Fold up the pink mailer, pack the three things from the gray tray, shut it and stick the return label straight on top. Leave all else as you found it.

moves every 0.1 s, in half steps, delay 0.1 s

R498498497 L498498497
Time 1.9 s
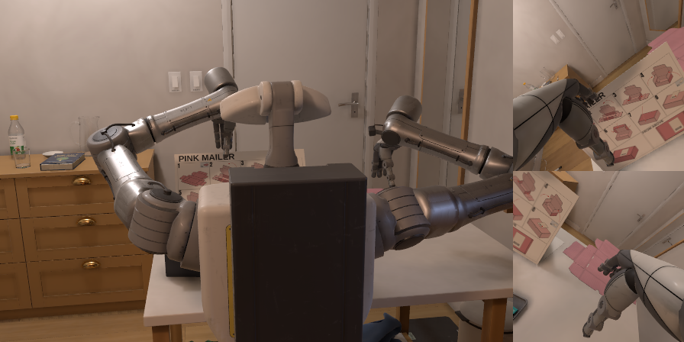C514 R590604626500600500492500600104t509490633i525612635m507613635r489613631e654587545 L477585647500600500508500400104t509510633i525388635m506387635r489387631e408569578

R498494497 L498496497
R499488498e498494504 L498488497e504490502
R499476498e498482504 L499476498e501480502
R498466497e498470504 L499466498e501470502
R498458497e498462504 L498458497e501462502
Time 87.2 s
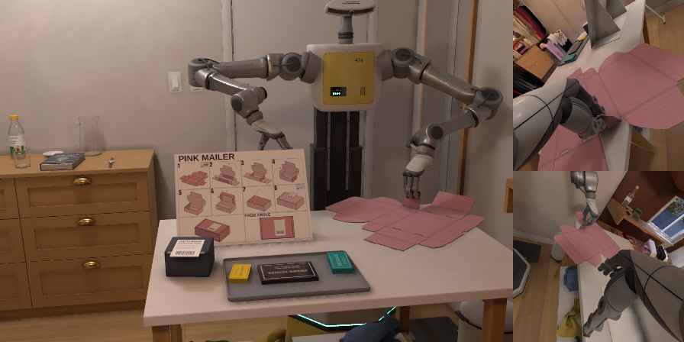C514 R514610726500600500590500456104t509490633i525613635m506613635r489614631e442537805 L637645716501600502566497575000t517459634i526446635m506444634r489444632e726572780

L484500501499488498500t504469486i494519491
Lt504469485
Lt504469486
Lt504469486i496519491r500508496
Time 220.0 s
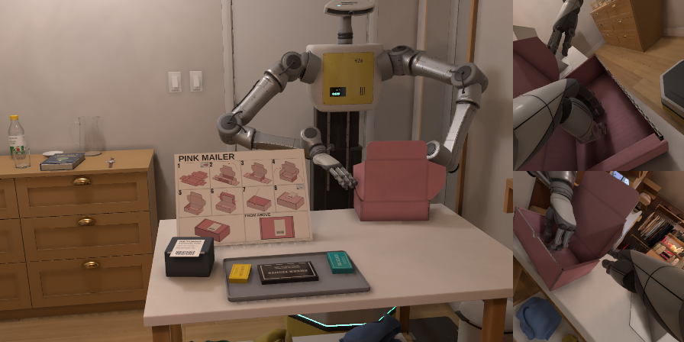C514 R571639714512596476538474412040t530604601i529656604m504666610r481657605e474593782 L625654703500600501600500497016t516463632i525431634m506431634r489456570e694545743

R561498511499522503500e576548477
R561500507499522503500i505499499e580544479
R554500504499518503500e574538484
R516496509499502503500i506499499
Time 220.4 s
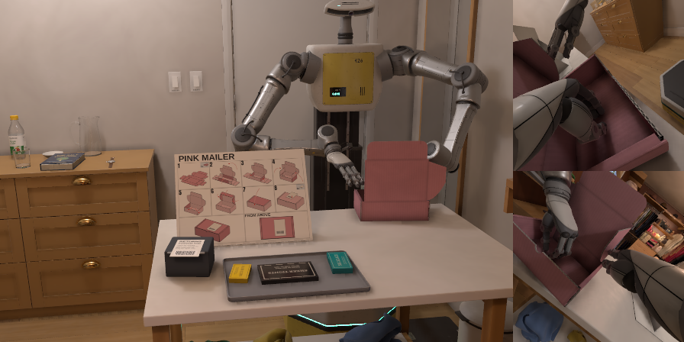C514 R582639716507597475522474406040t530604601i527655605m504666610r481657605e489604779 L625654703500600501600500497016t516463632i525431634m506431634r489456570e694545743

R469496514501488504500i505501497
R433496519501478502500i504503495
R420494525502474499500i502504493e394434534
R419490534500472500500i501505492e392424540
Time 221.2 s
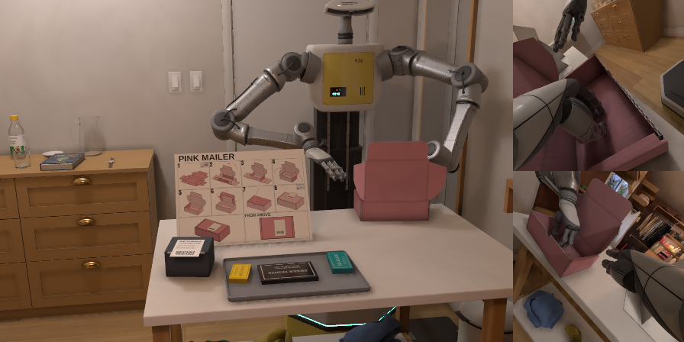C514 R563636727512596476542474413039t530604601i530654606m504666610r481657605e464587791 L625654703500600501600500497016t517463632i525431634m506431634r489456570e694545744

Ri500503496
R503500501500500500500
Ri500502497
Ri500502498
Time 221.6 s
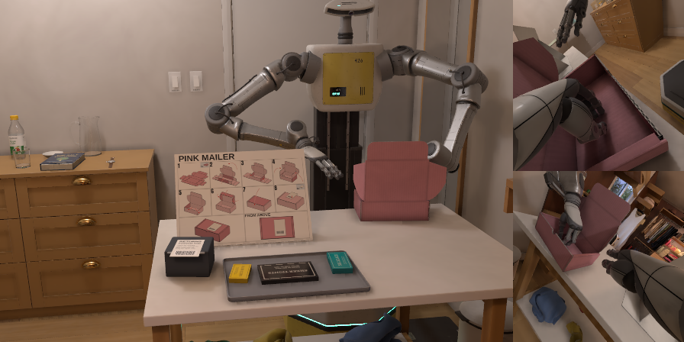C514 R559636729512597478546474415039t530604601i529654606m504666610r481657605e460583793 L625654703500600501600500497016t517463632i525431634m506431634r489456570e694545743

R503500501i500502498 L508518504
R511504498503492505500i500502497 L508500504
R522506493507484510500i500502497 L508478504
R535506488512478514500 L504454502i501498501
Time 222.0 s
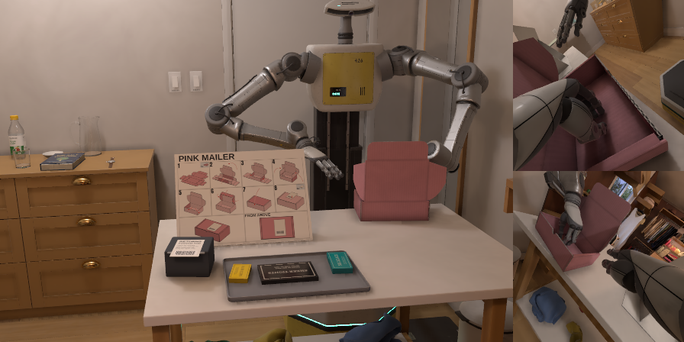C514 R560637729511597479549477416039t530604601i529655606m504666610r481657605e461582789 L625654704500600501600500497022t516468634i525429635m506429635r489456570e695544744

R543506488513474515500i500502498 L506434501t500502500m500499500r500500501
R546508486514470517500 L523430506498498501500t500501500
R546508486515470519500i500502497 L549434508499492503500
R549508483515470519500 L576438508501488504500
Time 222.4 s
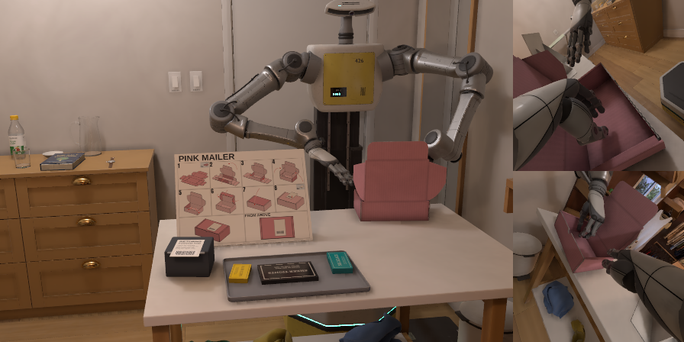C514 R568639726503599490566491426040t530604601i529656604m504666610r481657605e468576772 L628641704500600500600500499026t515470634i526428635m506428635r489456571e701532746

R550506480515470519500i500499500 L593444509500486507500
R549506479515470519500i500499502e560450408 L603448509500484507500
R549506479515470519500e567448410 L604454511500482507500
R549506479514470517500e574452417 L604458511500482507500
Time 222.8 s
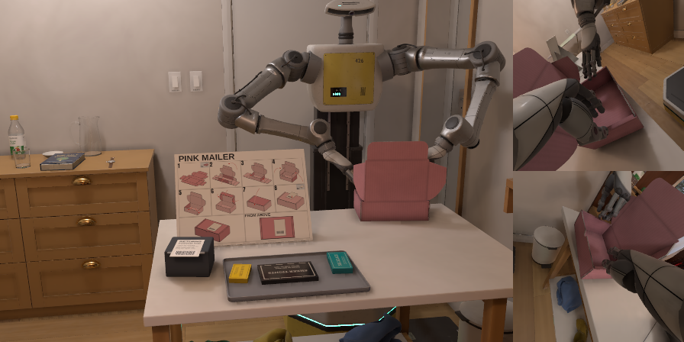C514 R578641722490599500581508442040t530604601i529656604m504666610r481656605e480567754 L647630705496600499599504509026t515471634i526428635m506428635r489456571e718524758

R550506478516470516500i500500499 L604462511500482507500
R550506478516470516500i500501498 L606464510498480508500
R550506478514472517500i500500499 L608468509498478508500
R542516483512476514500i500500501 L609470510498478508500
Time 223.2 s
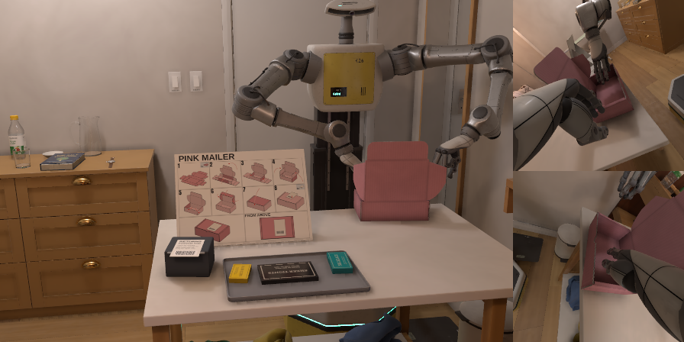C514 R586643718478597506589523460040t530604601i529655604m504666610r481656605e493560742 L666623707491600497597509521026t515471634i526428635m506428635r489456571e729522770

R531528486508482512500 L604470511498478508500
R514542493505490507500 L587474511500480507500
R504546499501496502500i500501499 L563478507499486506500
R497548502 L532486505499492503500
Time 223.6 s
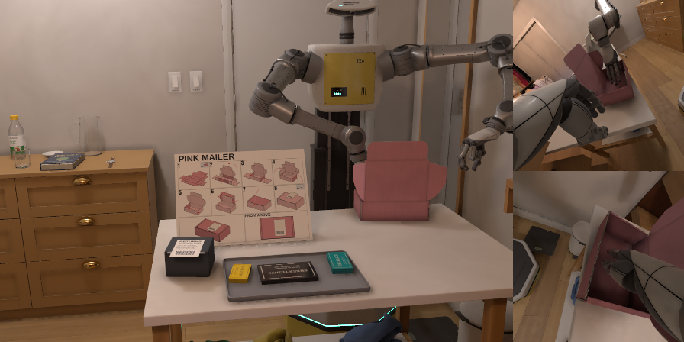C514 R593649715468594509591534474040t530604601i529655605m504666610r481656605e507560736 L689617709485599495591516537026t515471634i526428635m506428635r489456571e739520786

R497544502m501501498
R495538503m501499501
R495526503
Ri500498502m501492511 L502502499
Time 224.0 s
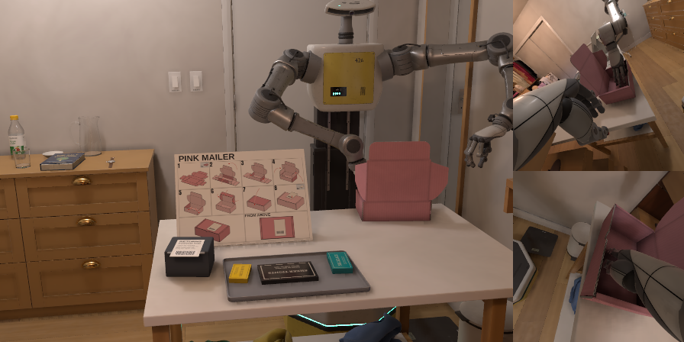C514 R593655715473596507592527474044t530604601i529657603m505672601r481658604e505564738 L691615709484599494591517539026t515471634i526428635m506428635r489456571e739520787

Ri500498502m500491512
Ri500499501m500490512r499498502
Ri500499500m500492510
Ri500499501m500491511 L499498498
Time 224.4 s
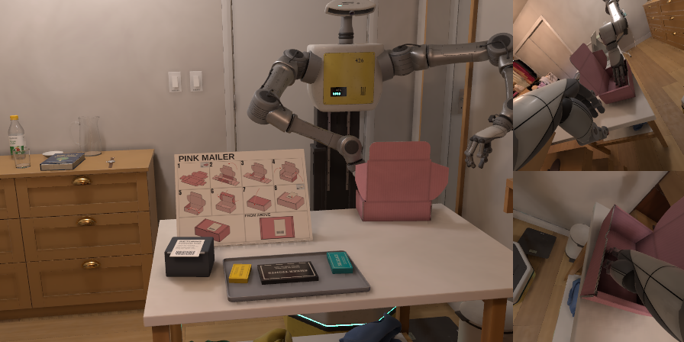C514 R594655714475597506593526474043t530604601i529655604m505671603r481657605e505565738 L692616709484599494590517539026t515471634i526428635m506428635r489456571e740520787

Rm500490512r499499501
Rm500489513 L497498499
Rm500488513
Rm500488514
Rm500487515
Rm500487515 Lt500498500i500496501m500499501
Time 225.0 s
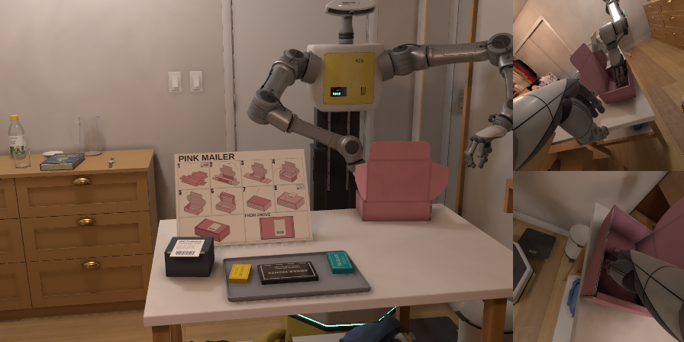C514 R594655714475597506593526474042t530605601i529655605m505670603r481656605e505565738 L692615709484599494590517539026t515471634i526428635m506428635r489456571e740520787

Rm500486516 Lt502488500i501481501m501488503r500501505
Rm500485516 Lt507460492i503451493m501462505r498494532
Rm500485517 Lt512438476i503429474m499431492r495452557
Rm500484518 Lt513439467i501444473m498425474r494403539
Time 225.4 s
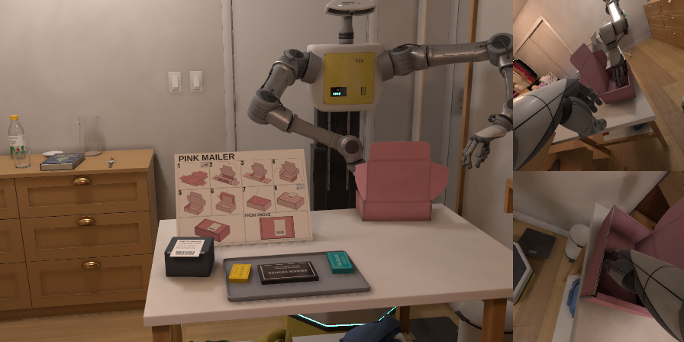C514 R594655714475597506593525474041t530605601i529655605m505670604r480656606e505565738 L692615709484599494590517539035t522434628i529379629m507388640r488449608e740520787

Rm500483518 Lt508463476i500468478m497453477r497400503
Rm500480520r501501500 Lt503486489i500488489r493435477
Rm499480521 Lt501496496i500495494m499491491
Rm499479521 Lt501497496r497492491
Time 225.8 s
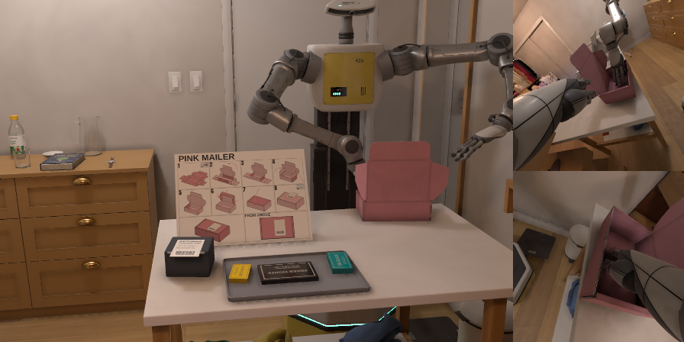C514 R594654714476597506593525474041t530605601i529655605m505669606r481657605e505565738 L692615709484599494590517539039t530399605i529346606m505340617r483348611e740520787

Rm500478521r500501498 L494508492500496500500i500500499e494504487
Rm500480519 L490528475499490503500i500501500e490526475
Rm500480519 L482550456496484505500i501497496r500499499e487552467
Rm500479520r500501498 L478570443495478506500
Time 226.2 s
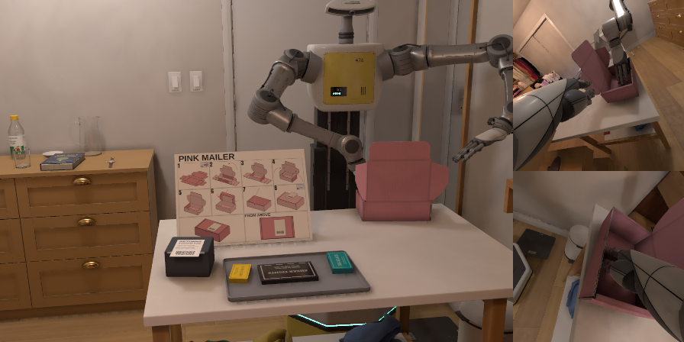C514 R595654714476597506593525474040t530605601i529655605m504668608r481655607e505564738 L691619706483598493588518543037t530396601i528350611m504334610r481344605e739522785

Rm500478520 L470580435495474506500
L466580436495472506500
L454566451495474506500
Rm500477521 L440540480495480503500i500501500
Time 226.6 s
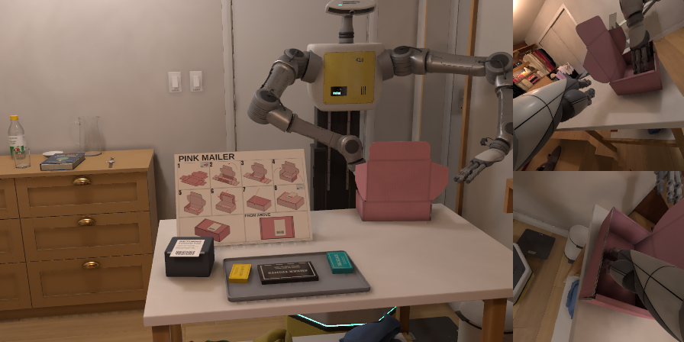C514 R595654714476597506593524474040t530605601i529655605m505667608r482654609e505564738 L683636691479597487577524559038t530396601i529348609m504334610r481343605e734542777

Rm500476521 L440518512496482501500i500497496
Rr499503496 L458506541496480498500
Rm500475521 L474504557499476498500
L477504559500476500500i501496494
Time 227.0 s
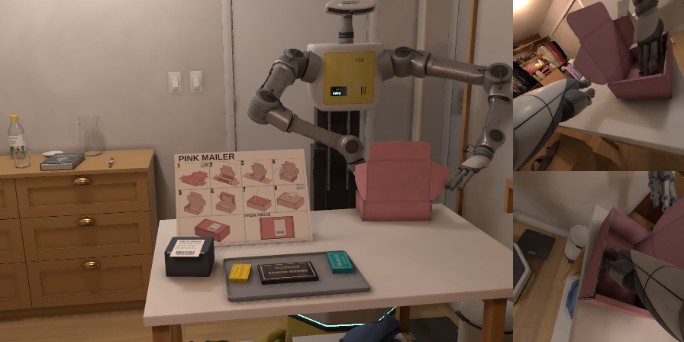C514 R595654714476597506593524474040t530605601i529655605m504667609r481654609e505564738 L675639697482597483568525569038t530396601i527349609m504334610r481343605e738551786

Rm500475521 L472504555498476501500i503496494
Rr500503496 L465502548497478499500i504496494
L457500544497478499500i505496493
Rm501475521 L450498537499478498500i506495493
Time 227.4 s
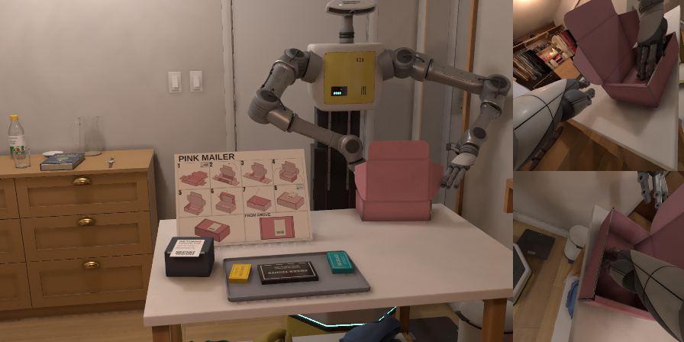C514 R595654714476597506593524474039t530605601i529655605m504666610r481653609e505564738 L670640706485597480556525579038t530396601i525348609m504334610r481343605e741561798

L448500533499478498500i506495492
L444498528499478498500i506496492
L444500524499478498500i506496492
L441498516499478498500
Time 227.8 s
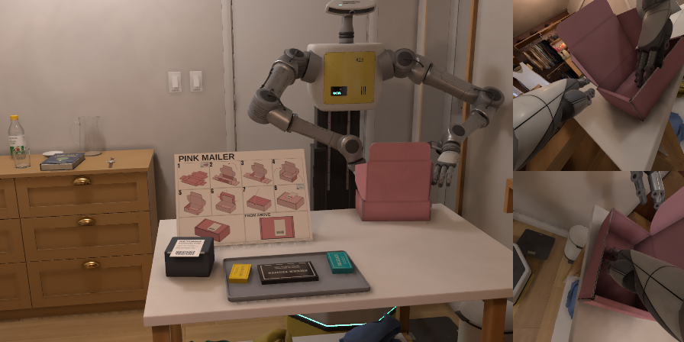C514 R595654714476597506593524474039t530605601i529655605m505666610r481653609e505564738 L660640713489597478539525589040t530396601i529345604m504334610r481343605e737577806

L439498510499478498500i504496493
L441498506497480499500i504498497
Rm501475521 L463498506497488499500
L506496508500502500500i503499500
